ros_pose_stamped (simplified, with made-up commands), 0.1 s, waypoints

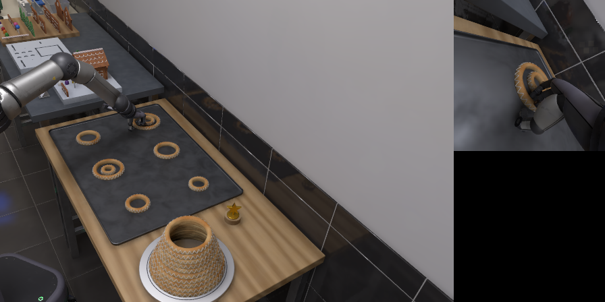R 630 -295 4, 0 0 -100, 97 -23 0, 14, tips 14 21 91, 14 58 91, 5 37 62, -8 34 55. Base. Camera -652 -1095 1022, 77 23 -60, 35 -93 9
pose: {position: {x: 0.6301, y: -0.2949, z: 0.0042}, orientation: {x: 0.784, y: 0.621, z: 0.000, w: 0.001}}
gripper: {position: 0.0141}
thumb: {thumb_x: 0.0144, thumb_y: 0.0207, thumb_z: 0.0907}
index: {index_x: 0.0141, index_y: 0.0583, index_z: 0.0915}
middle: {middle_x: 0.0048, middle_y: 0.0365, middle_z: 0.0620}
ring: {ring_x: -0.0081, ring_y: 0.0336, ring_z: 0.0553}
base: {forward: 0.0000, left: 0.0000, turn_left: 0.000}

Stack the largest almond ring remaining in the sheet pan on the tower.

pose: {position: {x: 0.6306, y: -0.2959, z: 0.0006}, orientation: {x: 0.786, y: 0.618, z: -0.001, w: 0.002}}
gripper: {position: 0.0134}
thumb: {thumb_x: 0.0144, thumb_y: 0.0205, thumb_z: 0.0907}
index: {index_x: 0.0147, index_y: 0.0575, index_z: 0.0918}
middle: {middle_x: 0.0047, middle_y: 0.0365, middle_z: 0.0621}
ring: {ring_x: -0.0081, ring_y: 0.0336, ring_z: 0.0554}
base: {forward: -0.0002, left: 0.0000, turn_left: 0.000}
